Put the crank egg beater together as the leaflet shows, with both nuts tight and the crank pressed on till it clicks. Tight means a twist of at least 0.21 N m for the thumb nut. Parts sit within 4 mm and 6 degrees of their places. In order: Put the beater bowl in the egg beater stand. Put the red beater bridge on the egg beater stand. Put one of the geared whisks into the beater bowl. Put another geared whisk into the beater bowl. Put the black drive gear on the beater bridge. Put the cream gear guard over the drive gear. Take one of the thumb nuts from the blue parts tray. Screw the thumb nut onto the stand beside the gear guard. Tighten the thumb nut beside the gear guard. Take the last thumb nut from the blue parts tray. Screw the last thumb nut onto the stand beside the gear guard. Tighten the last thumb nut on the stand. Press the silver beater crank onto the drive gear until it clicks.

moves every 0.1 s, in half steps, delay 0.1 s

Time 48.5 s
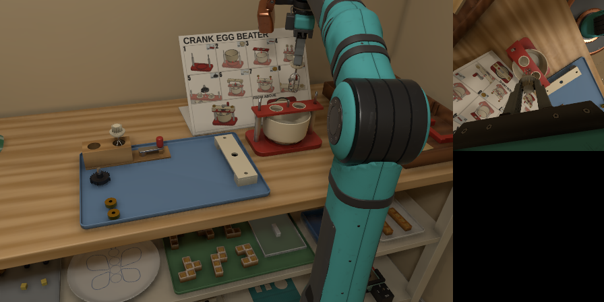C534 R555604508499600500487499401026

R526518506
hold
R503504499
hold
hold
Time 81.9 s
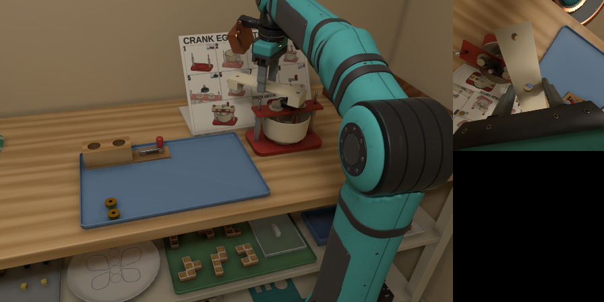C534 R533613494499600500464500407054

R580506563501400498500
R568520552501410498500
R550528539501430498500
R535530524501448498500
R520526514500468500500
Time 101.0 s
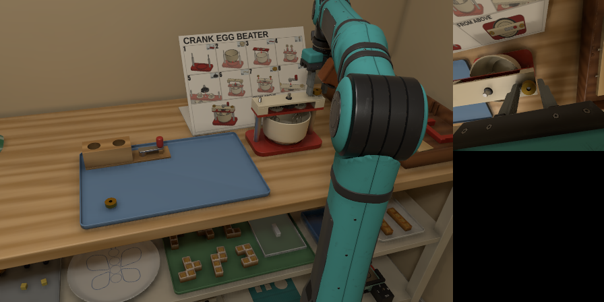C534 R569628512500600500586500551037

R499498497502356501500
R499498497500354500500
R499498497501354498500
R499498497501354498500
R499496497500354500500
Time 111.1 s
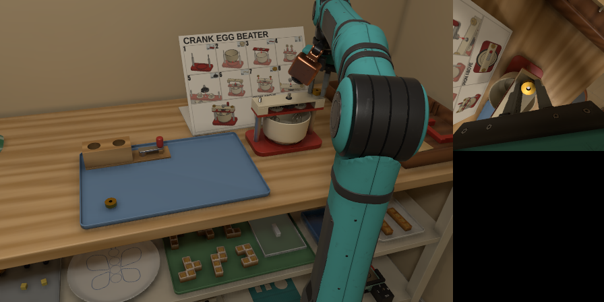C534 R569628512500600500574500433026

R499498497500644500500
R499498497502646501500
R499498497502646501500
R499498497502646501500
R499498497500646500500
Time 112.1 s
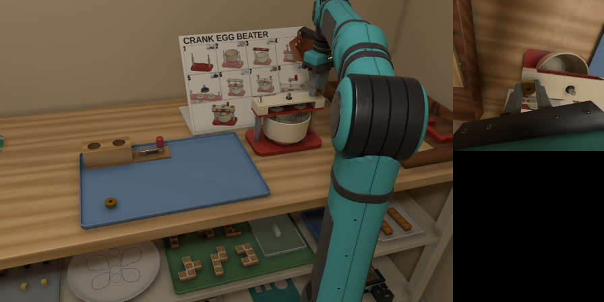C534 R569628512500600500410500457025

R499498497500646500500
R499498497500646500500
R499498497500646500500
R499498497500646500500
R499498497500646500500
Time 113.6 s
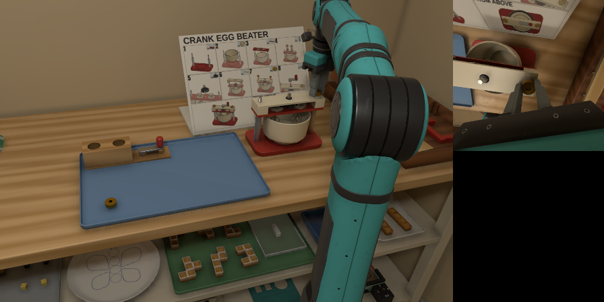C534 R569629512500600500593500537025

R499498497499576502500
R499498497500512500512
R499498497500448500500
R498498499500400500500
R498496499500374500500
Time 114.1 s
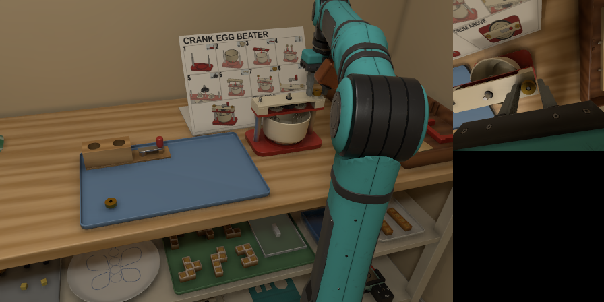C534 R569629512500600500591500541037

R498496499500366500500
R499498497500364500500
R499498497500364500500
R499498497500364500500
R499498497500364500500
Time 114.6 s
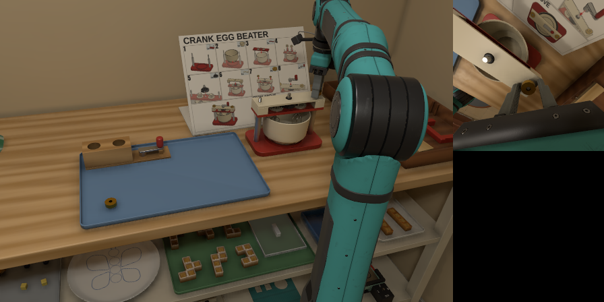C534 R569629512500600500510500600037

R499498497500364500500
R499498497502364501500
R499498497502364501500
R499496497503364499500
R499496497503364499500
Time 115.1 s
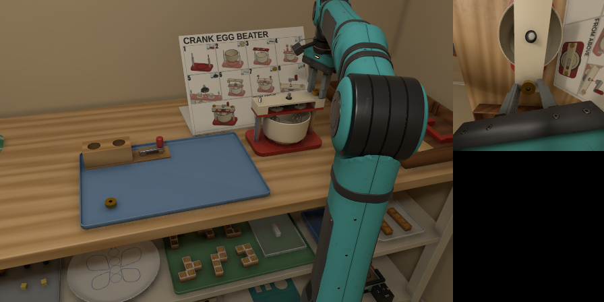C534 R569629512500600500423500564037

R499496497501364498500
R499498497500364500500
R499498497500364500500
R499498497500364500500
R499498497502364501500
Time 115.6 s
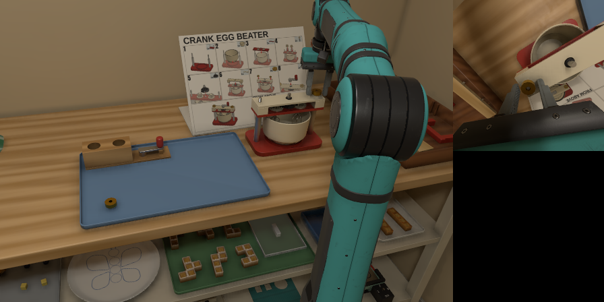C534 R569629512500600500401500483037

R499498497500364500500
R501498498500388500500
R501496498500430500500
hold
hold
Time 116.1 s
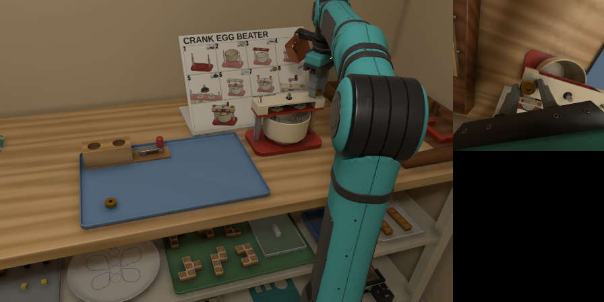C534 R569628512500600500435500424037

R498498499500498500500
hold
hold
R499498497500544500478
R499498497500590500500
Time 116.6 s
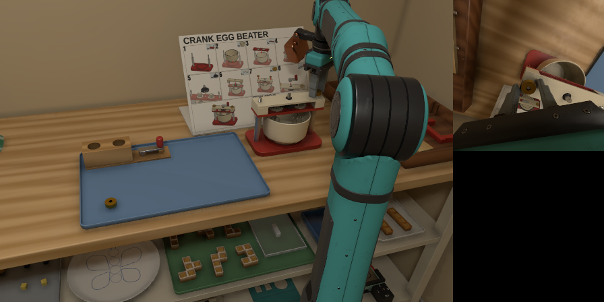C534 R569629512500600500428500431027

R499498497500626500500
R499498497500640500500
R499498497500642500500
R499498497500644500500
R499498497500644500500
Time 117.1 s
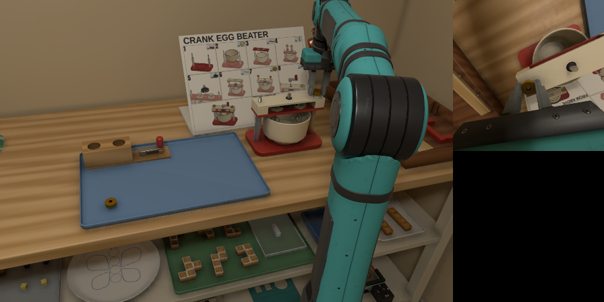C534 R569629512500600500402500522026

R499498497500644500500
R497498496500644500500
R497498496500640500500
R497498496500626500500
R499498497500610500500
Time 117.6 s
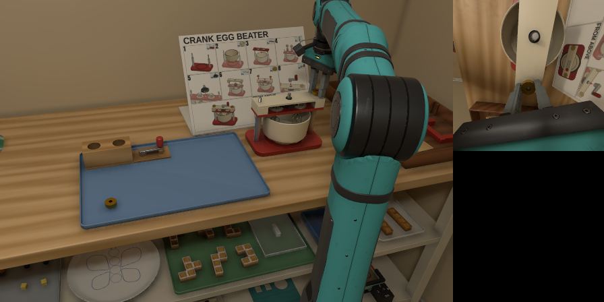C534 R569629512500600500463500593026

R499498497500600500500
R499498497500592500500
R499498497500574500500
R499498497500488500500
hold
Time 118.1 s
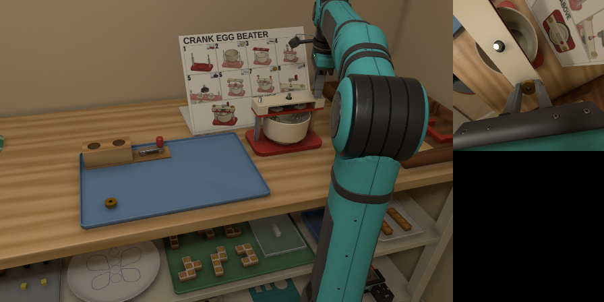C534 R569629512500600500507500600027

hold
hold
hold
R499498497500508500500
R499498497500516500500
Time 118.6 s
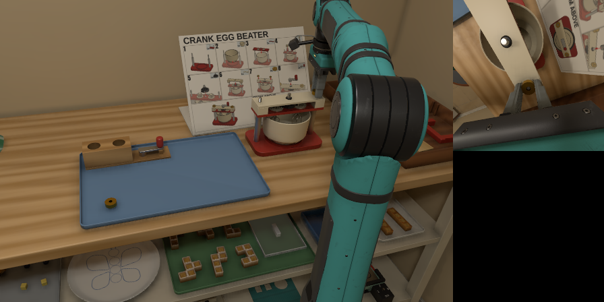C534 R569629512500600500490500599025

R499498497500522500500
R499498497500496500500
hold
hold
hold
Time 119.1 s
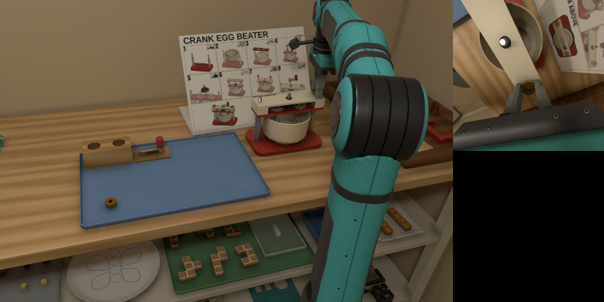C534 R569629512500600500491500600025

hold
R499498497500504500500
R499498497500510500500
R499498497500516500500
R499498497500518500500
R499498497500516500500
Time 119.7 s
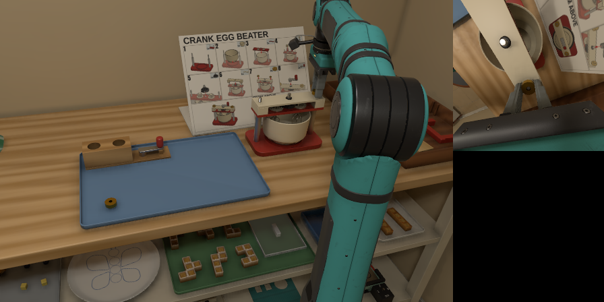C534 R569629512500600500495500600025

hold
hold
hold
R499498497500504500513
hold
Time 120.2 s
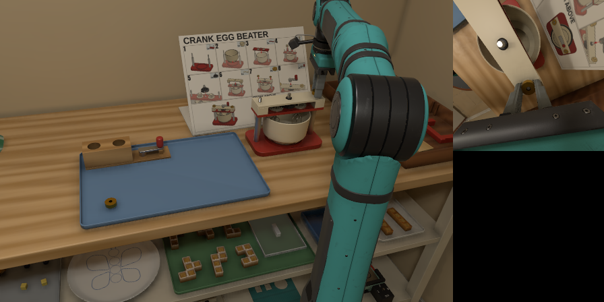C534 R569629512500600500498500600036

hold
hold
R499494497
R499486497
R496474496
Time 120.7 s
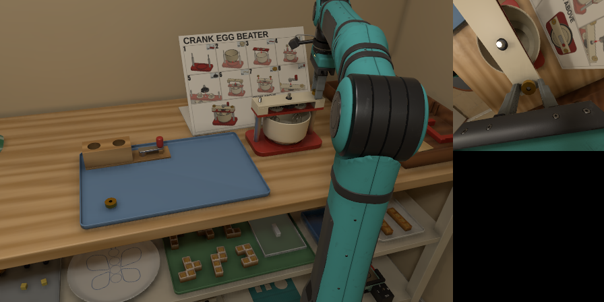C534 R569628512499600500500500600038

R486460488500498500500
R469452478500496500500
R439452460500490500500
R413458445500484500500
R390472429500476500500
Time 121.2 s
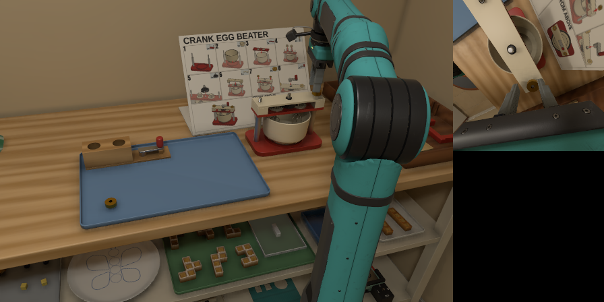C534 R563621508500600500497500600038

R375482419500468500500
R369496414500460500500
R365506412500452500500
R365516412499444502500
R365522412499438502504
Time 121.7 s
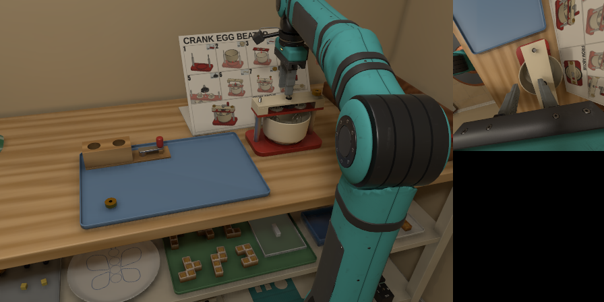C534 R537619492501600500471500596038

R365530412499434502500
R365536412499432502500
R365542412499432502500
R365546412499432502500
R365548412499432502500
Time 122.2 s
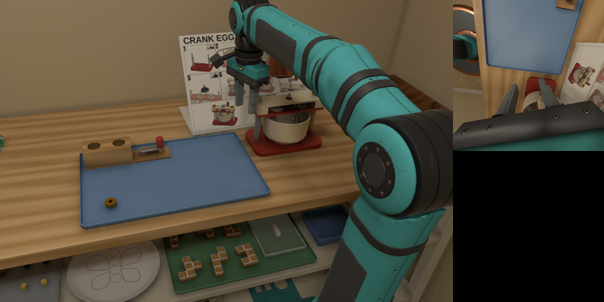C534 R510626475501600500431501573042

R363550411501432503500
R363552411499430502500
R365554412499430502500
R365556412499432502500
R365556412499432502500
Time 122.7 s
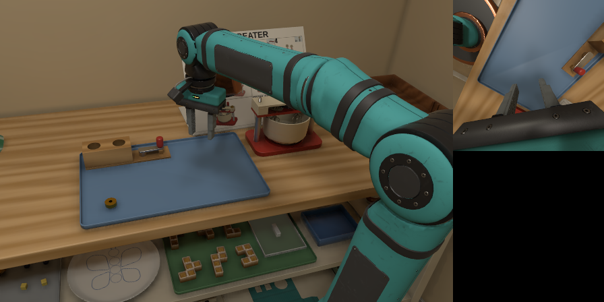C534 R482637457501600500405501532042

R365554412499436502500
R365552412499438502500
R367550413498446504500
R371550415498452504500
R382546423498460504500
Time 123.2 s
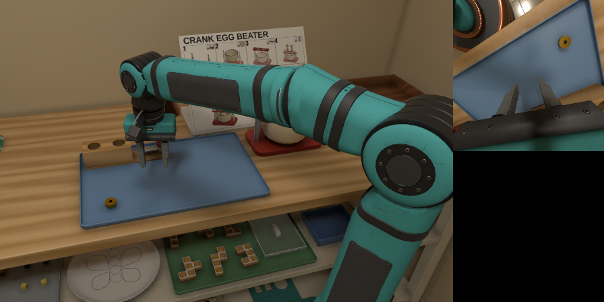C534 R452649438501600501401501486042

R396542432499468502500
R419536448499478502500
R441532461499486502500
R467526477499492502500
R484520487
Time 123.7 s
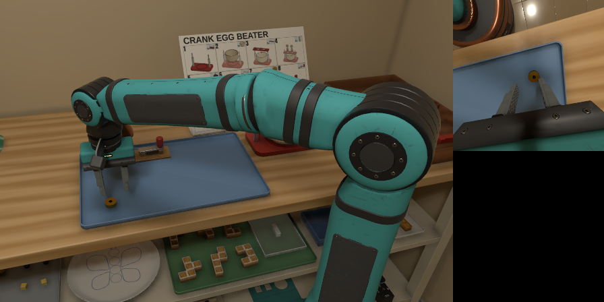C534 R436656428501600501404501470042

hold
hold
hold
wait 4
R504498500
hold
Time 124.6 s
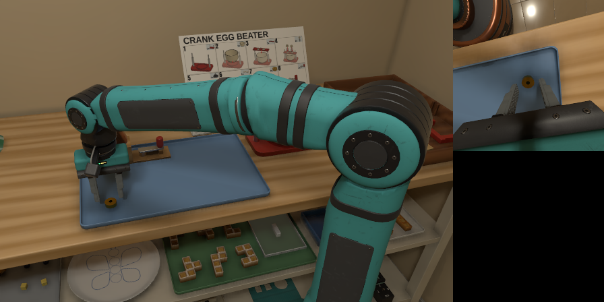C534 R435658428500600500405500470042

hold
hold
hold
R503508499
R503520499
R503528499
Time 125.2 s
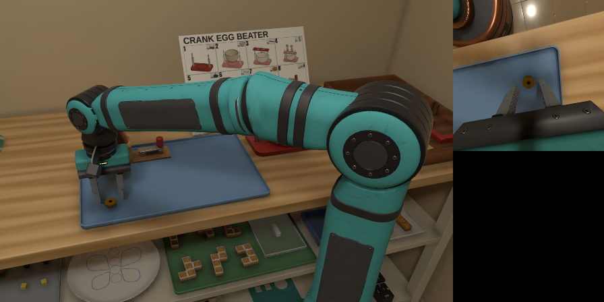C534 R435660428500600500405500470042

R503528499
R504522497
hold
R501504498
hold
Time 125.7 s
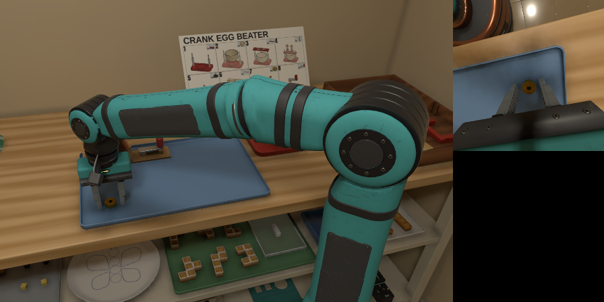C534 R435664428500600500405500470042

R503498499500500500473
R503498499
hold
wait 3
R503486499
R506474501500498500500
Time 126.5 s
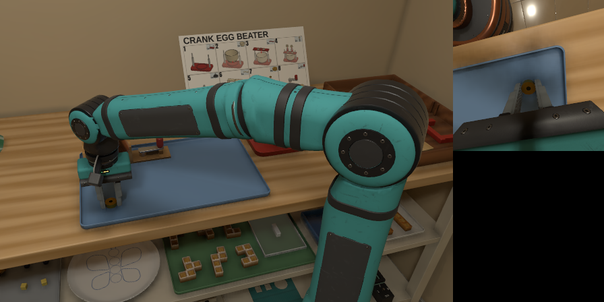C534 R435663428500600500405500470026

R519456512500490500500
R537444525499478502500
R565436549500460500500
R593432569500440500500
R612430585500420500500
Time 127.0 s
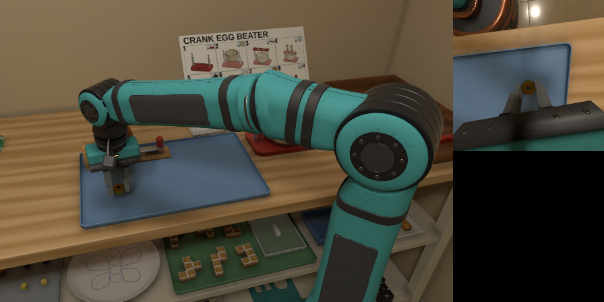C534 R444654434500600500412500452026

R623430593502404501500
R626434597503396499500
R628436596503392499500
R626438597501392498500
R627436595501392498500
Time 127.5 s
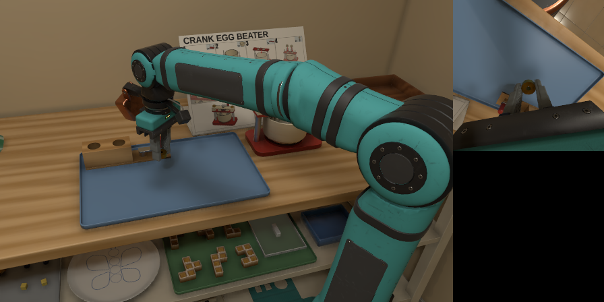C534 R471639456499600500472499404026

R624436596503392499500
R625438594503392499500
R624438596501392498500
R626440597501392498500
R626442597502392496500
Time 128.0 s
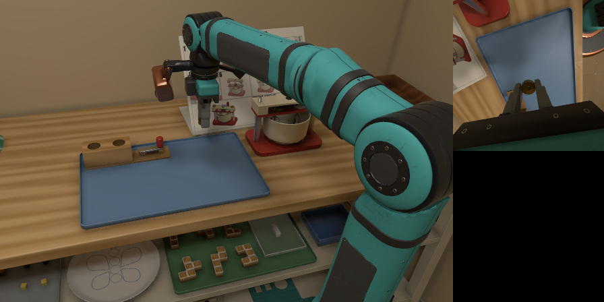C534 R493628473499600500540500408026

R626450597501390498500
R627458595502390496500
R620472592501396498500
R611486583501404498500
R587502566501422498500
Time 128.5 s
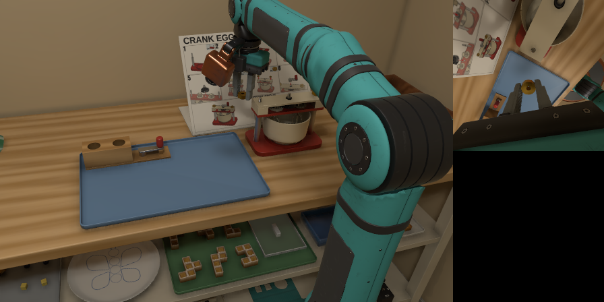C534 R520621494499600500594501466026

R564514550501442498500
R538518531502464496500
R521518515501480498500
hold
hold
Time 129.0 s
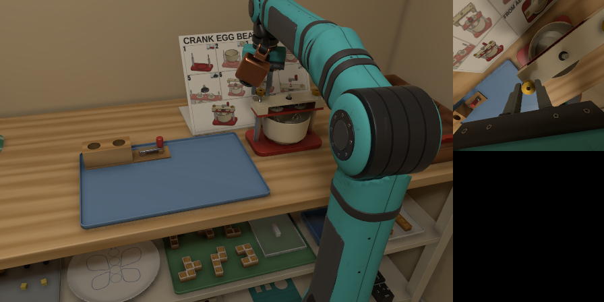C534 R527624499500600500599500487026

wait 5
R498498499
hold
hold
R499498497
hold
hold
hold
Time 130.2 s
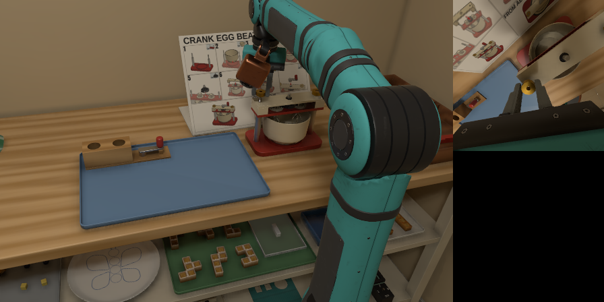C534 R526624499500600500599500487026

R501500498
R501504498
R501508498
R501510498
R499512497
R500512496
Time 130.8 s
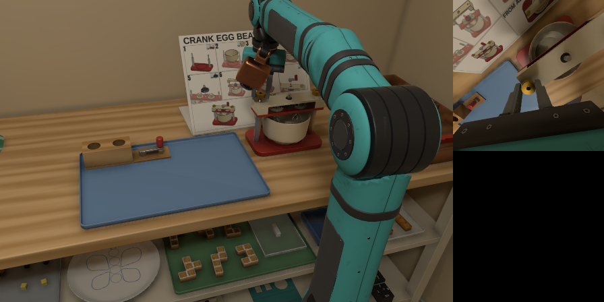C534 R527626499500600500599500487026

R499514497
R501512498
R501512498
R501512498
R501498498
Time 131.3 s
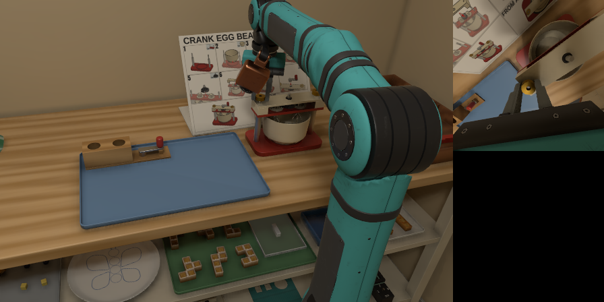C534 R527628499500600500599500487025

hold
hold
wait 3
R501496498502546501500
R501496498502590501500
R502496496500626500500
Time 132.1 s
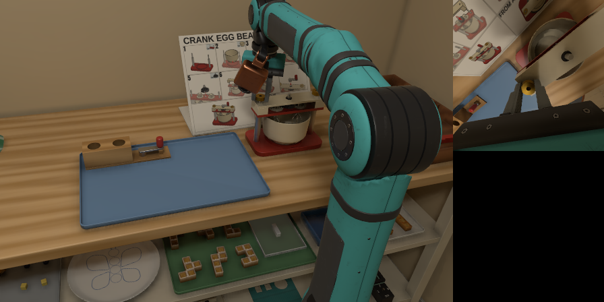C534 R527628499500600500595500468025

R502496496500638500500
R502496496500642500500
R502496496500644500500
R502496496500644500500
R503496495500644500500
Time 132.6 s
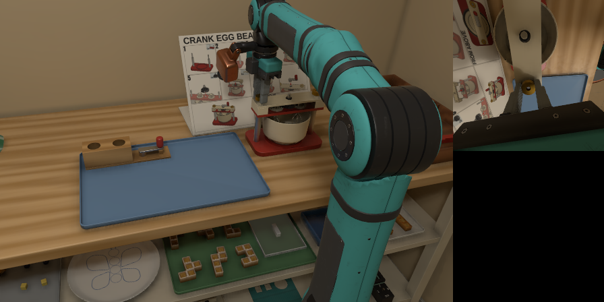C534 R527628499500600500524500403025

R503496495500644500500
R501496494500644500500
R501496494500644500500
R501496494500644500500
R501496494500644500500
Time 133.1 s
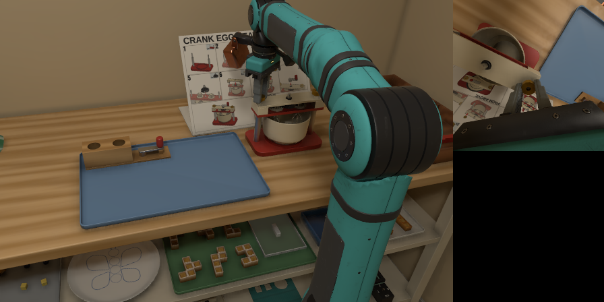C534 R527628499500600500430500429025

R501496494500644500500
R501496494500642500500
R499496493498642499500
R499496493498644499500
R498496495497644501500
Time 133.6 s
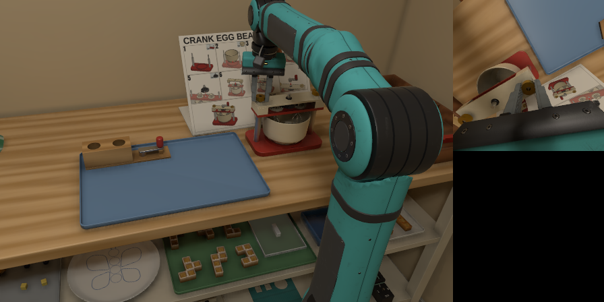C534 R527628499500600501402500522025

R498496495497644501500
R498496495497644501500
R498496495499644502500
R498496495499644502500
R498496495499644502500
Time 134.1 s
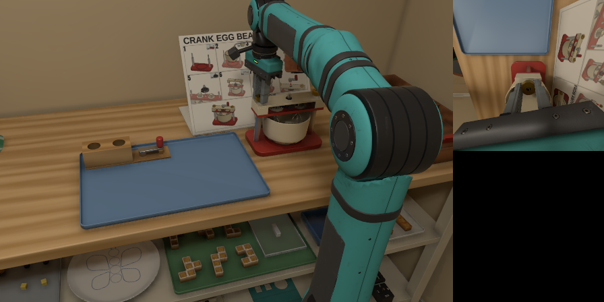C534 R527628499500600500468500595025

R497496496499644502500
R499496497499642502500
R499496497499642502500
R499496497499644502500
R499496497499636502500
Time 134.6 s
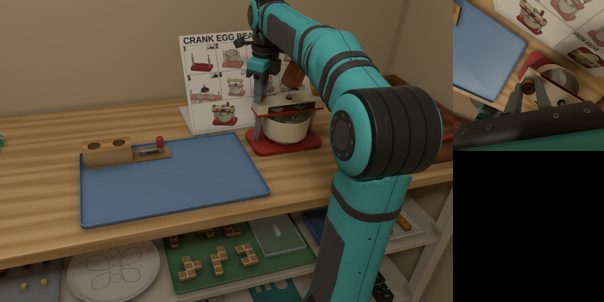C534 R527628499500600500571500570025

R499496497499598502500
R499496497499546502512
R499496497499476502500
R499496497499416502500
R501498498500376500500
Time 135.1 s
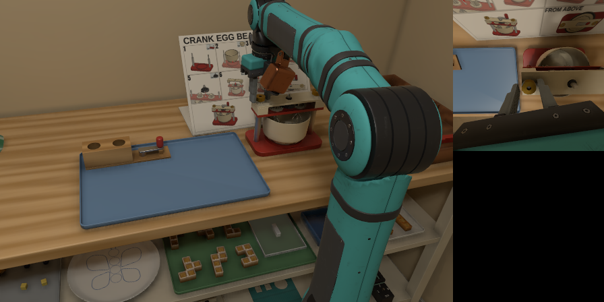C534 R526628499500600500574501567037

R501498498500360500500
R500498496502356501500
R500498496500354500500
R500498496502354501500
R501498498501354498500
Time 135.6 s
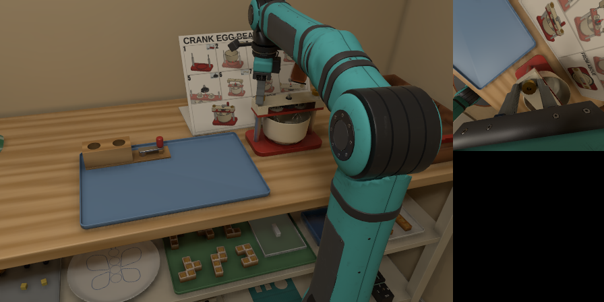C534 R526628499500600499492501600037

R501498498502354501500
R501498498500354500500
R501498498502354501500
R501498498502354501500
R501498498502354501500
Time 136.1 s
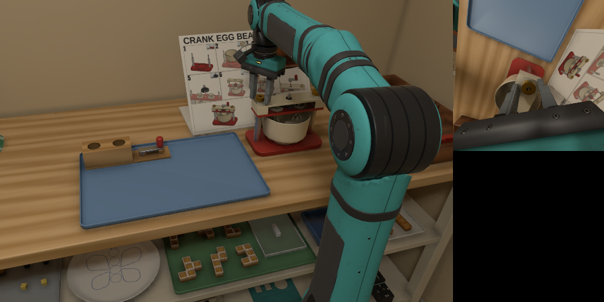C534 R526628499500600500410500544037

R501498498500356500500
R501498498500356500500
R501498498500356500500
R501496498502354501500
R499496497502354501500
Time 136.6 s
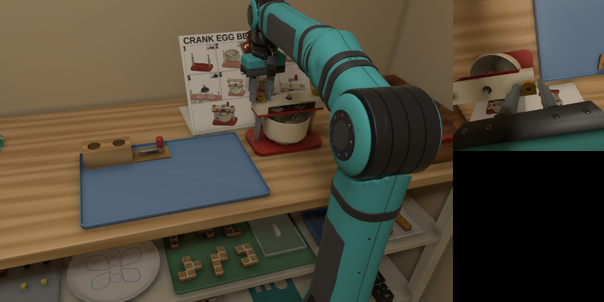C534 R527628499500600500416500445037

R499498497502354501500
R501498498500354500500
R501498498500354500500
R501498498500354500500
R501498498500356500500
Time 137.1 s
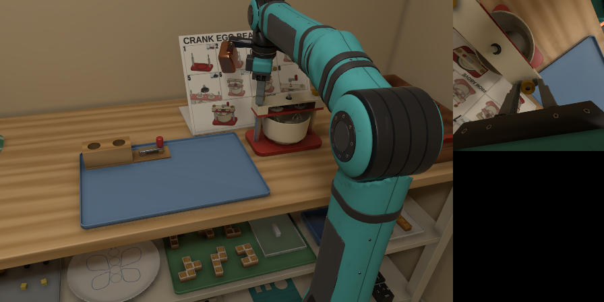C534 R526628499500600501505501400037

R501498498500356500500
R501498498500356500500
R501498498500354500500
R499498497500354500500
R499498497500362500500
